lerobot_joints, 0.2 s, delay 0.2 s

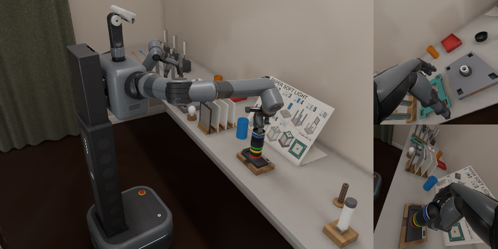R joints 95 116 -104 88 142 -71 -74, 439 -550 183, 1 0 -100, 60 80 1, 46, tips 17 17 123, 26 79 124, 6 79 125, -13 41 57. L joints 14 21 -11 143 14 -115 29, 457 208 169, 0 0 -100, -100 0 0, 96, tips 17 13 122, 29 -106 123, 6 -107 125, -18 -107 121. Torso joints 592. Base. Camera -453 -1362 902, 47 72 -51, 84 -54 0
{"right_j1.pos": 95.2, "right_j2.pos": 115.7, "right_j3.pos": -103.9, "right_j4.pos": 88.1, "right_j5.pos": 142.3, "right_j6.pos": -71.0, "right_j7.pos": -73.7, "right_grip.pos": 47, "right_thumb_x.pos": 16.5, "right_thumb_y.pos": 16.8, "right_thumb_z.pos": 123.4, "right_index_x.pos": 26.5, "right_index_y.pos": 78.7, "right_index_z.pos": 124.5, "right_middle_x.pos": 5.6, "right_middle_y.pos": 79.1, "right_middle_z.pos": 124.5, "right_ring_x.pos": -13.4, "right_ring_y.pos": 41.4, "right_ring_z.pos": 57.1, "left_j1.pos": 14.1, "left_j2.pos": 21.4, "left_j3.pos": -11.3, "left_j4.pos": 143.1, "left_j5.pos": 14.0, "left_j6.pos": -115.2, "left_j7.pos": 28.9, "left_grip.pos": 100, "left_thumb_x.pos": 16.9, "left_thumb_y.pos": 12.7, "left_thumb_z.pos": 122.0, "left_index_x.pos": 29.1, "left_index_y.pos": -106.0, "left_index_z.pos": 123.5, "left_middle_x.pos": 5.6, "left_middle_y.pos": -106.9, "left_middle_z.pos": 124.6, "left_ring_x.pos": -18.0, "left_ring_y.pos": -107.0, "left_ring_z.pos": 121.0, "t1.pos": 592.3, "forward.pos": 0.0, "left.pos": 0.0, "turn_left.pos": 0.0}

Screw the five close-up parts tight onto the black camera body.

{"right_j1.pos": 87.3, "right_j2.pos": 129.6, "right_j3.pos": -98.4, "right_j4.pos": 112.8, "right_j5.pos": 114.3, "right_j6.pos": -43.8, "right_j7.pos": -16.4, "right_grip.pos": 32, "right_thumb_x.pos": 18.5, "right_thumb_y.pos": 39.2, "right_thumb_z.pos": 119.1, "right_index_x.pos": 25.4, "right_index_y.pos": 65.6, "right_index_z.pos": 122.6, "right_middle_x.pos": 5.6, "right_middle_y.pos": 65.2, "right_middle_z.pos": 121.5, "right_ring_x.pos": -13.3, "right_ring_y.pos": 41.8, "right_ring_z.pos": 56.8, "left_j1.pos": 14.4, "left_j2.pos": 21.5, "left_j3.pos": -11.6, "left_j4.pos": 143.0, "left_j5.pos": 13.8, "left_j6.pos": -115.3, "left_j7.pos": 29.1, "left_grip.pos": 100, "left_thumb_x.pos": 16.9, "left_thumb_y.pos": 12.7, "left_thumb_z.pos": 122.0, "left_index_x.pos": 29.1, "left_index_y.pos": -106.0, "left_index_z.pos": 123.5, "left_middle_x.pos": 5.6, "left_middle_y.pos": -106.9, "left_middle_z.pos": 124.6, "left_ring_x.pos": -18.0, "left_ring_y.pos": -107.0, "left_ring_z.pos": 121.0, "t1.pos": 591.9, "forward.pos": 0.0, "left.pos": 0.0, "turn_left.pos": 0.0}
